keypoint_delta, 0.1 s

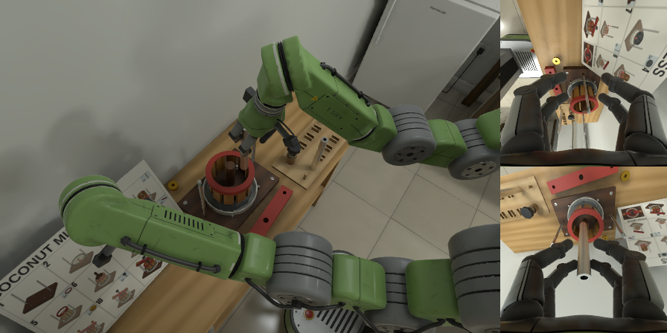R 31 557 430, -16 97 19, -73 1 -68, 29, tips 18 -23 147, 18 23 146, -18 15 145, -18 -16 145. L -168 634 240, 8 96 26, -79 -10 60, 50, tips 19 33 147, 18 -33 146, -18 -32 147, -18 33 146. Base. Camera 928, 4 84 54, 100 -5 0

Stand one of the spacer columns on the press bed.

R459477480493501501491499490t500500500i500500500m500484493r500516493 L500500500504501497497500502t500500500i500500500m500500500r500500500 B500500500
